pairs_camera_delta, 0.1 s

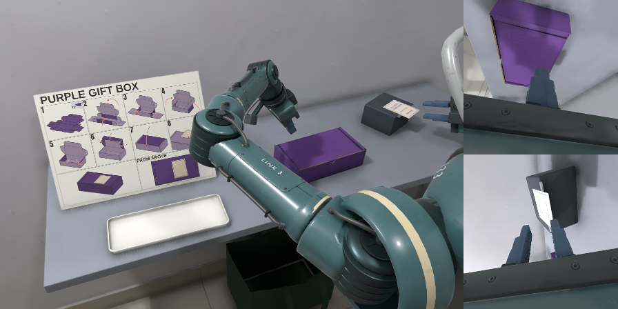R 598 -136 1158, -64 -17 75, 23 89 40, 30. L 162 -71 1041, 44 56 71, -40 -58 71, 0. Base. Camera 1569, -1 -78 -62

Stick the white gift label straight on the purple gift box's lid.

R: position x=-7 y=+13 z=+24 rotation rx=+2.7 ry=-1.2 rz=+2.2 | L: position x=+0 y=+0 z=+0 | base forward=+0 left=+0 turn_left=+0.0
